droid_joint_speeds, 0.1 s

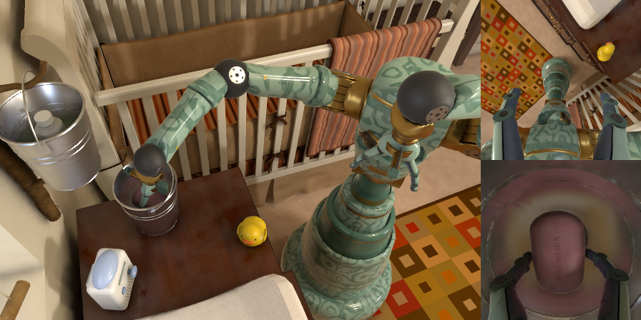R joints -48 129 22 60 -63 69 -12, 443 -498 84, 2 -19 -98, -100 -9 0, 55, tips 0 -36 96, 0 30 97. L joints 155 7 -118 69 -29 99 -38, 354 -39 364, 0 0 -100, -1 -100 0, 83, tips 0 50 96, 0 -49 97. Torso joints 345. Camera 778 -89 868, -55 -27 -79, -45 89 0

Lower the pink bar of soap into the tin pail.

[0.31, 0.06, -0.02, -0.08, 0.04, 0.34, -0.11, 0.07, 0.000, -0.022, 0.001, 0.000, 0.050, 0.000, 0.00, 0.00, 0.00, 0.01, 0.00, 0.00, 0.00, 0.00, 0.000, 0.000, 0.000, 0.000, 0.000, 0.000, 0.000]
